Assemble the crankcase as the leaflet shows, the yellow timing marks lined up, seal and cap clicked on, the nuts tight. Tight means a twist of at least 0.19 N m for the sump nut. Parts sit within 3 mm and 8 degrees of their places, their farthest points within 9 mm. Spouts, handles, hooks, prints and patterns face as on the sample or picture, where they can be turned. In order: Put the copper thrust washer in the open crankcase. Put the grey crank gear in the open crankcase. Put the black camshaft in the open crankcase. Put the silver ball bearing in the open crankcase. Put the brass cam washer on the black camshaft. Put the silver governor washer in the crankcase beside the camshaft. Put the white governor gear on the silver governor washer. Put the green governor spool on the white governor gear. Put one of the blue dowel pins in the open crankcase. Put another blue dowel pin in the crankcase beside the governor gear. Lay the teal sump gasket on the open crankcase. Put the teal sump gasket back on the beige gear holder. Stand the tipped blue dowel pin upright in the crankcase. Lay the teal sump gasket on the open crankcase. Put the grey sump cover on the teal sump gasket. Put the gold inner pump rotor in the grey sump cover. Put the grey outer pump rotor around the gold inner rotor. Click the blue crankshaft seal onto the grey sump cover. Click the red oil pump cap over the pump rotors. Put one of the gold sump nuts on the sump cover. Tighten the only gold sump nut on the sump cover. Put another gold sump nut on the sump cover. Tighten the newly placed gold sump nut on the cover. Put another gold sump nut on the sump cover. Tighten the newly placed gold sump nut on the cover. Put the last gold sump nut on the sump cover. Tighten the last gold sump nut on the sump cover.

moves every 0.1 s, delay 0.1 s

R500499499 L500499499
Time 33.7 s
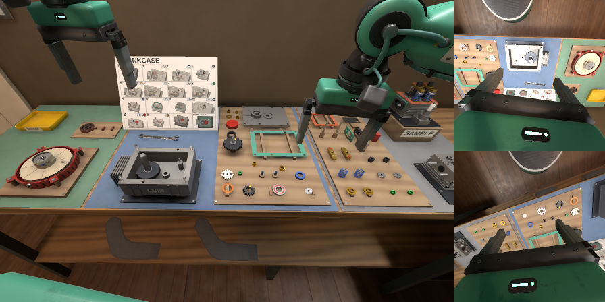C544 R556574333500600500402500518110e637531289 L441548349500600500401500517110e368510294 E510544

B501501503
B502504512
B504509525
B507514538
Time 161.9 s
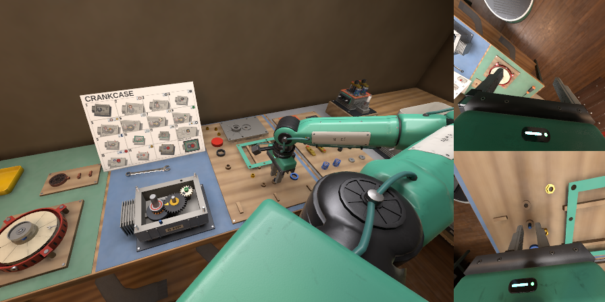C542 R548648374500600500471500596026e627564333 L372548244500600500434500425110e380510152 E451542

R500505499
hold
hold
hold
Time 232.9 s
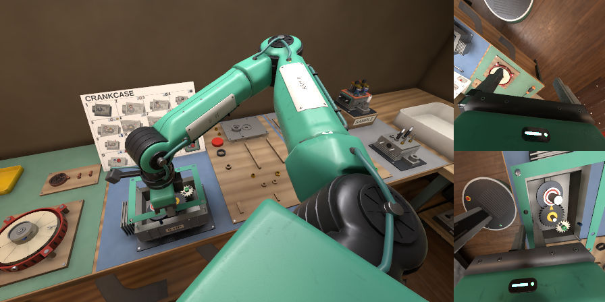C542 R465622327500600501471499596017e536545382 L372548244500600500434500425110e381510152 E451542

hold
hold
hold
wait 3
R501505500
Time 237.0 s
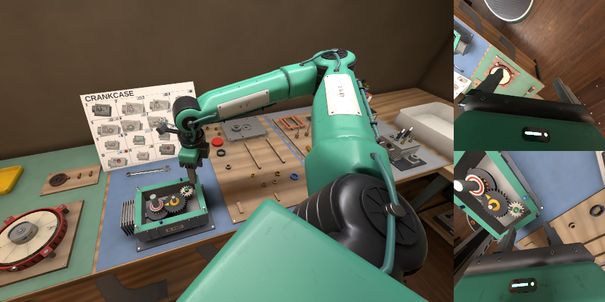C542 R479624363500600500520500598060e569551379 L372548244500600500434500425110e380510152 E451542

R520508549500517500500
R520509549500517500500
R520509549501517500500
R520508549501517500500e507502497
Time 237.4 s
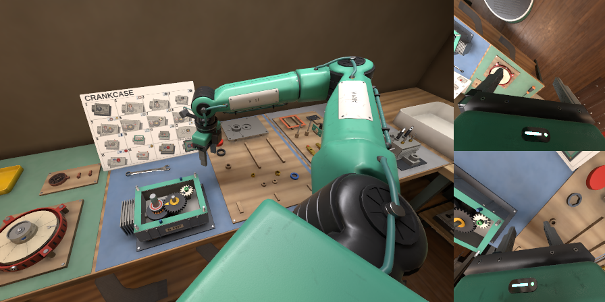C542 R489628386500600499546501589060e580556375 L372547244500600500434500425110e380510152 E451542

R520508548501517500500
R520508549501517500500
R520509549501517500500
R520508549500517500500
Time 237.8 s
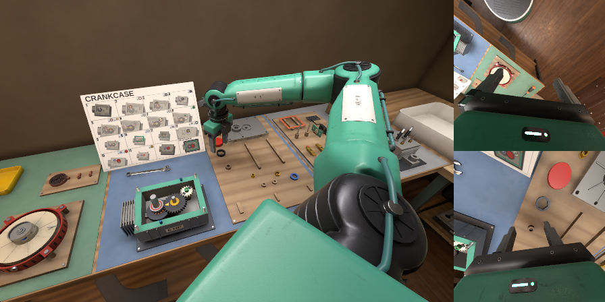C542 R498633407500600500567500574060e582558374 L372548244500600500434500425110e380510152 E451542

R520508548500517500500
R519508548501517500500
R519508548501517500500e485497506
R519508549501518500500e481499508
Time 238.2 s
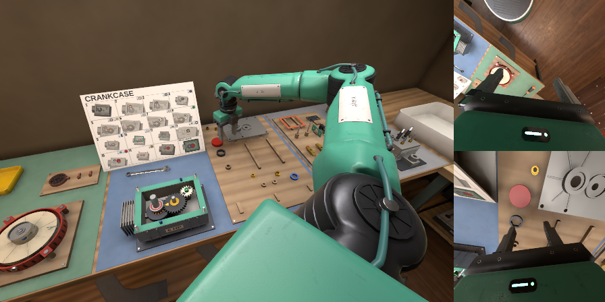C542 R506637427500600500583500555060e579558376 L372548244500600500434500425110e380510152 E451542

R519507547501517500500e480502508
R517507541501515500500e478504509
R513505534501512499500
R509503522501508499500
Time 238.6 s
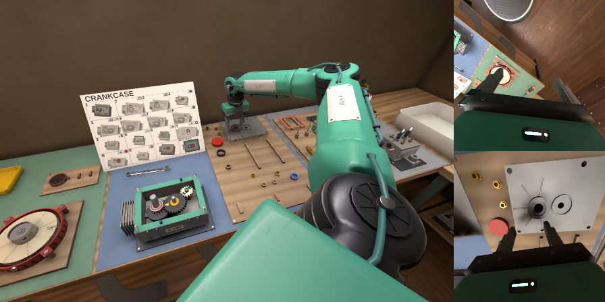C542 R514640446500600500594500535060e571559378 L372548244500600500434500425110e380510152 E451542

R505501512500504500500
hold
hold
R500498498501500500500
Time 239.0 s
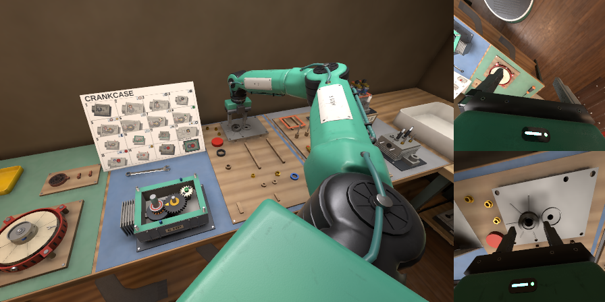C542 R516641451500600499596500529060e569560379 L372548243500600500434500425110e380510152 E451542

hold
R500499499
hold
hold
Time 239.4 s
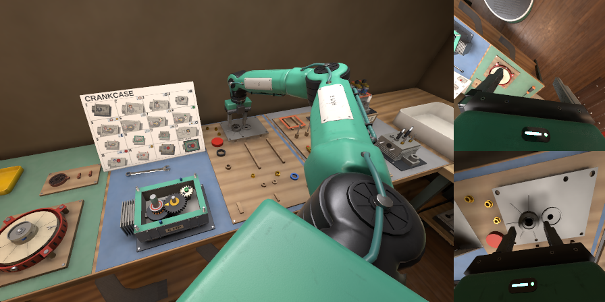C542 R516641451500600500596500529060e569560379 L372548243500600500434500425110e380510152 E451542

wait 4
R500498498
hold
R500498498
hold
hold
R500505501
R499511503
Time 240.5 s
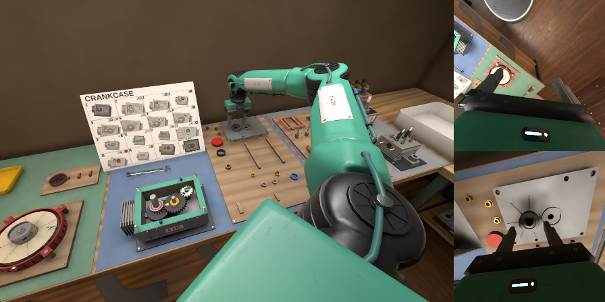C542 R516641451500600500596500529060e569560379 L372548244500600500434500425110e380510152 E451542

R499513503
R500510501
R500505499
hold
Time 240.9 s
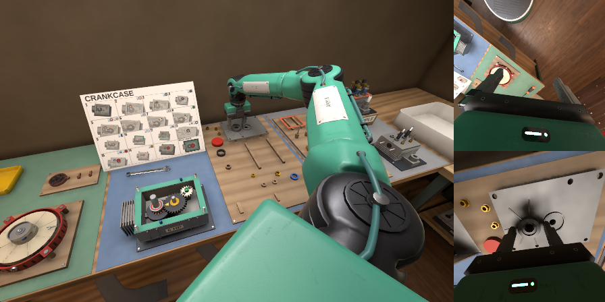C542 R516647452500600500596500529060e566562380 L372548244500600500434500425110e380510152 E451542

hold
hold
R500499499500501500460
R500499499500501500460
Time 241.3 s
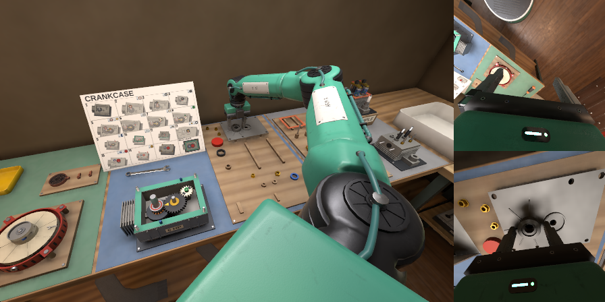C542 R515647452501600500596499529050e566562380 L372548244500600500434500425110e380510152 E451542

R500499499500500500460
R500499499500500500490
R500499499500500500490
R500499499500500500490
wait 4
R500490497
R499480496
R498464493
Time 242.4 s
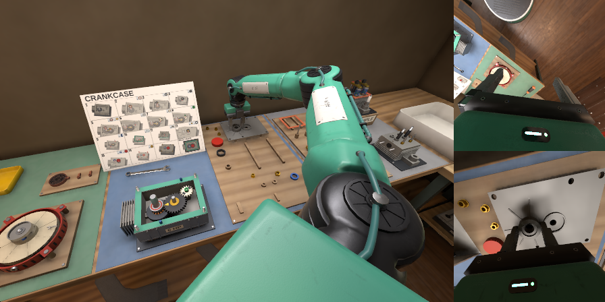C542 R515645452500600500596500529048e568561379 L372548243500600500434500425110e380510151 E451542

R496450489
R491447479
R486454469
R481468459e514490494
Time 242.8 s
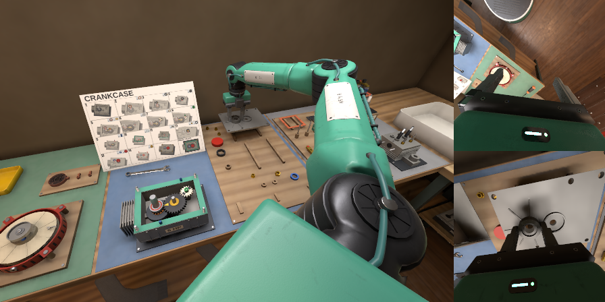C542 R513630447500600500596500529048e573557378 L372548243500600500434500425110e380510151 E451542

R477479452e511491495
R476487448
R476491447
R476495447
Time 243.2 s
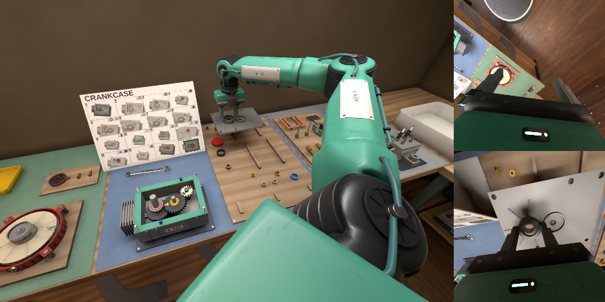C542 R503621427500600500596500528048e580554374 L372548243500600500434500425110e380510152 E451542

R475495446
R475495446
R475495446e492494503
R475496447e486492505
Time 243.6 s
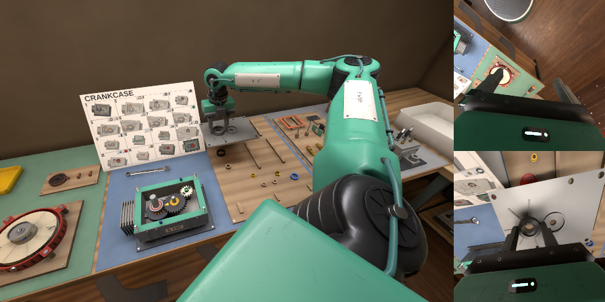C542 R492620405500600500596500528048e580553375 L372548243500600500434500425110e380510152 E451542

R475495446e483492506
R475495446e480492507
R476495447e475493508
R476496447e472491508
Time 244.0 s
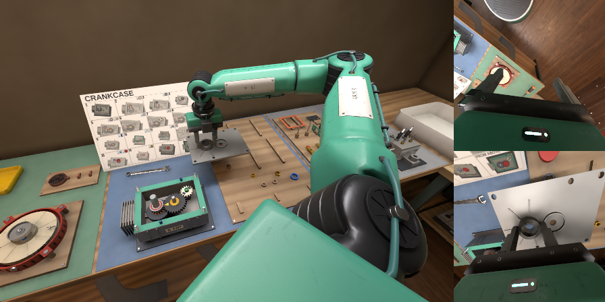C542 R482619384500600500596500528048e573551377 L372548244500600500434500425110e380510152 E451542

R475496446e466489508
R476496447e464490508
R476495448e459488507
R479496453
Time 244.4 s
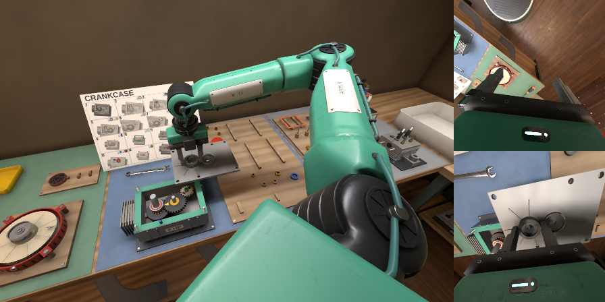C542 R472619363500600500596500528048e560546380 L372548244500600500434500425110e381510152 E451542

R483496461
R489497473
R494497484
R498497493
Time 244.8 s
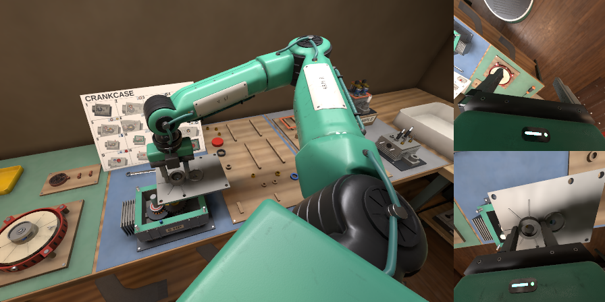C542 R465618349500600500596500529048e550544382 L372548243500600500434500425110e381510152 E451542

hold
R501497500501500499500
hold
R500497499
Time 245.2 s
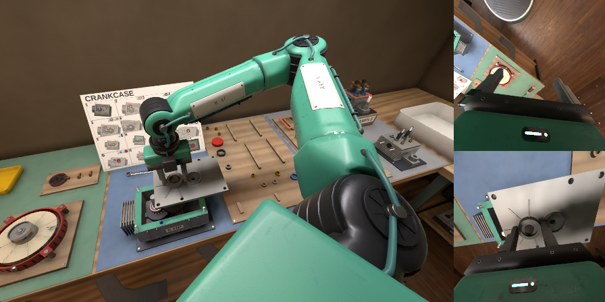C542 R465618348500600500596500529048e549544382 L372548243500600500434500425110e381510152 E451542

hold
R501497499
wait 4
R501498500
hold
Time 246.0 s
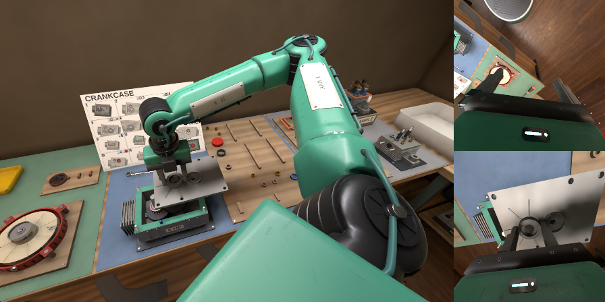C542 R464618348500600500596500529048e549544382 L372548243500600500434500425110e381510152 E451542

hold
hold
R496497495
R489497491501500499500
R479497485
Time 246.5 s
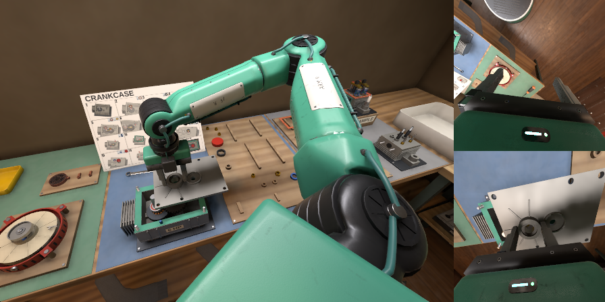C542 R463619347500600500596500529048e546544382 L372548243500600500434500425110e380510152 E451542

R473498481e460494499
R473498480e460492497
R478499483500500499500e467495497
R487501489e478499498
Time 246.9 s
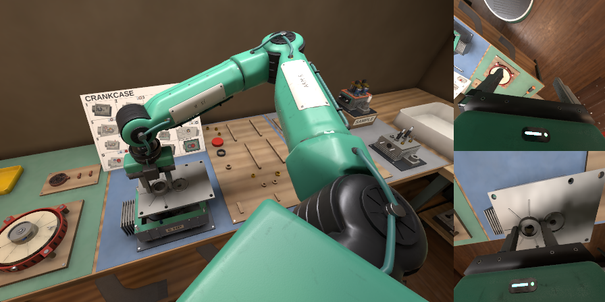C542 R452619340500600501596499529048e531542381 L372548243500600500434500425110e381510152 E451542

R495505495e487502499
R500509499e493504500
R502513500e495507501
R502512500e496507501
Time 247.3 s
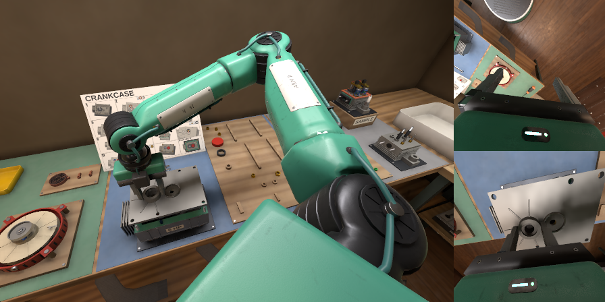C542 R450623338500600500596499529048e528544381 L372548243500600500434500425110e381510152 E451542

R501508500e495504500
R501504499e496502500
R501502499e496503500
Re497502500
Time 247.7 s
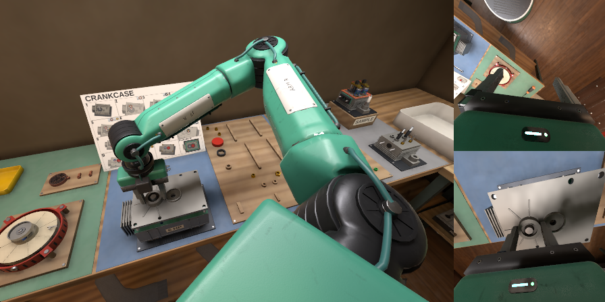C542 R450627338501600500596499529048e527546381 L372548243500600500434500425110e381510152 E451542

R501498500
hold
hold
R502499499
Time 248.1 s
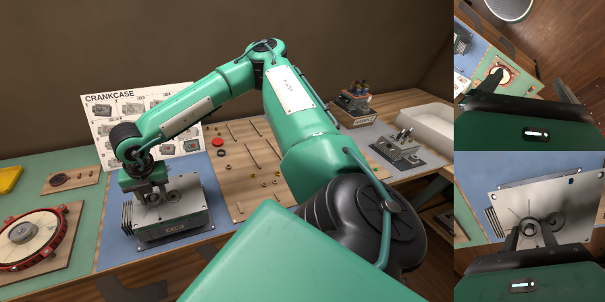C542 R450628338501600500596499529048e527546382 L372548243500600500434500425110e381510152 E451542

R502502500
R501503500
R501502500
hold
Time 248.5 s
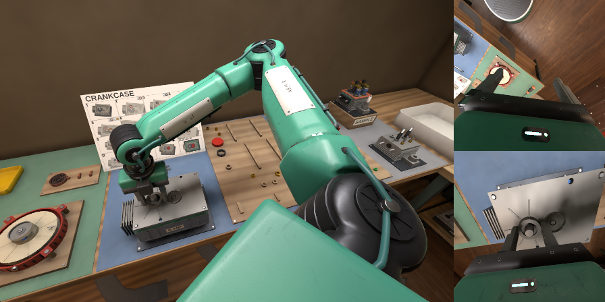C542 R450630339501600501596499529048e527547382 L372548243500600500434500425110e381510152 E451542

hold
hold
R502501499
R502503499
R502505500
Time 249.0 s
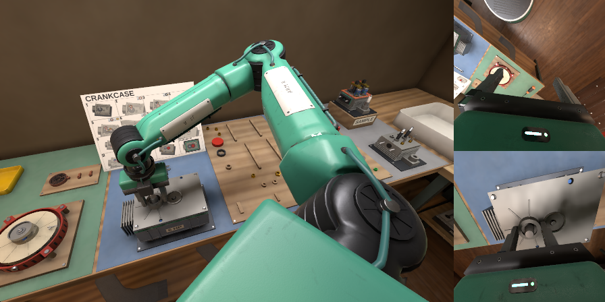C542 R450631339501600501596499529048e527548382 L372548243500600500434500425110e381510152 E451542

R502505500e498500500
R502508500e497502500
R502511500e496506500
R502513500e497508501
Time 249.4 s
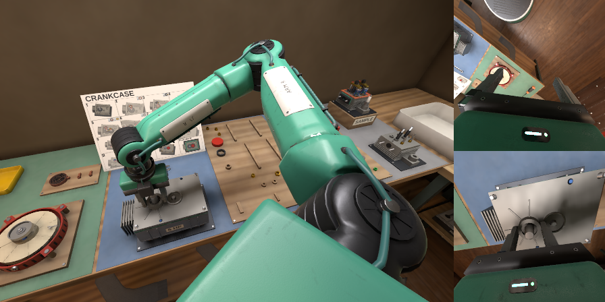C542 R449631339500600501596499529048e526548382 L372548244500600501434500425110e380510153 E451542

R502514500e495508500
Re496505500
R502513500
R502509500
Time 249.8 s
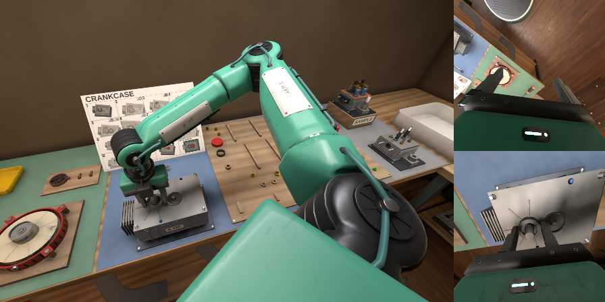C542 R449632339501600502596499529048e525548382 L372548244500600501434500425110e380510153 E451542

R502504500
R502501500
R502499500
R502498500
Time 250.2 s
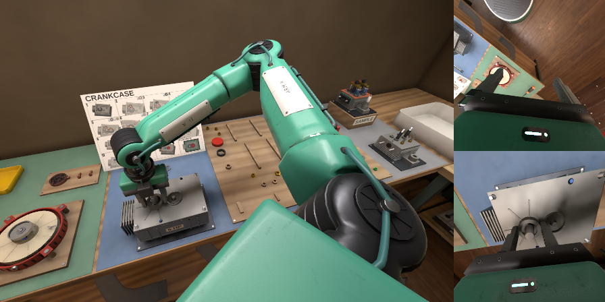C542 R450631339501600501596498529048e526547382 L372548244500600500434500425110e381510152 E451542

hold
hold
R501500500500500501510
R501500500500500501509
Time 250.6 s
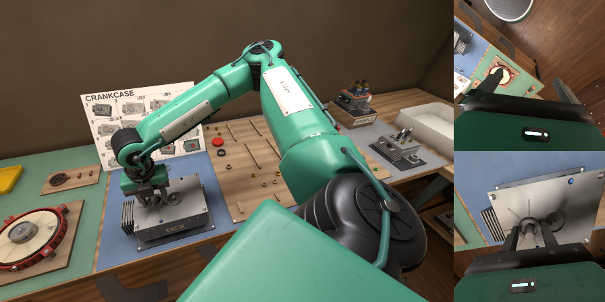C542 R450631339501600501596499528058e526547382 L372548243500600500434500425110e381510152 E451542

R502501500
hold
hold
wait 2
R503493500
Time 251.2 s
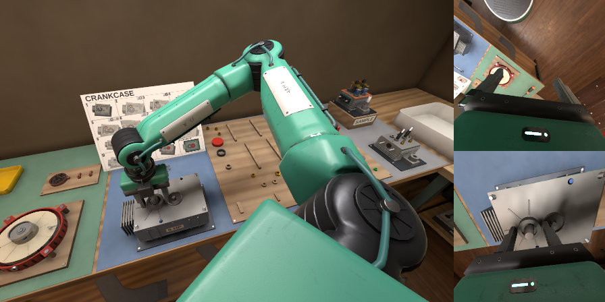C542 R450631339501600501596499528057e526547382 L372548244500600500434500425110e381510152 E451542

R504484501
R508474503
R514471504500501500500
R525478509500502500500
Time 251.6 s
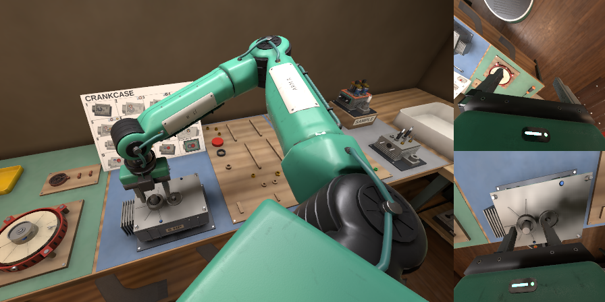C542 R453623340501600501596499528057e532544382 L372548243500600500434500425110e381510152 E451542

R536489515500502500500e542498501
R545500519500502500500e552504500
R549507521500502500500e558512498
R550512521500502500500e561517495
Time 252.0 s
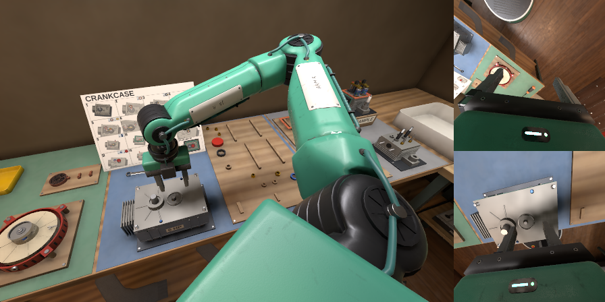C542 R470621347500600501597500525057e553546382 L372548244500600500434500425110e381510152 E451542

R550513521500502500500e560518490
R550514520e558519485
R550514520500502499500e560520482
R549514520500502500500
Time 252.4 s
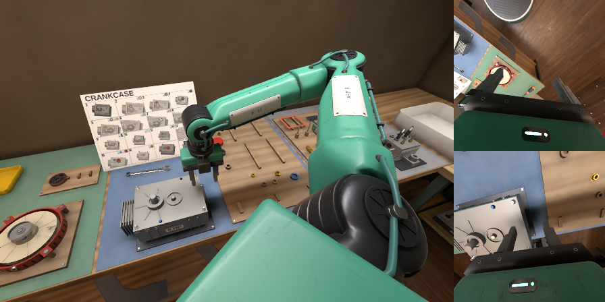C542 R490627356500600500597500523057e579554375 L372548244500600500434500425110e380510152 E451542

R550514521501502500500
R550515521501502499500
R550514521500502499500e550523465
R550514521500502500500e546524460
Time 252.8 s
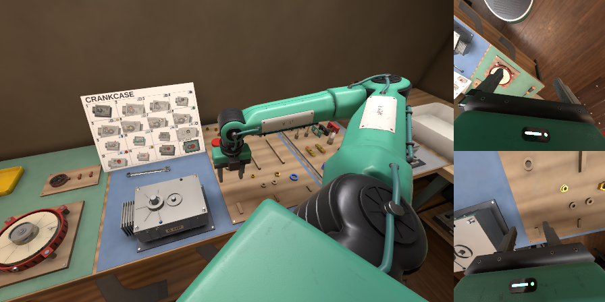C542 R511634364500600500598500520057e602564362 L372548244500600500434500425110e380510152 E451542

R549514520500503500500
R548513520
R549514520501502499500
R550514521501502500500e528513461
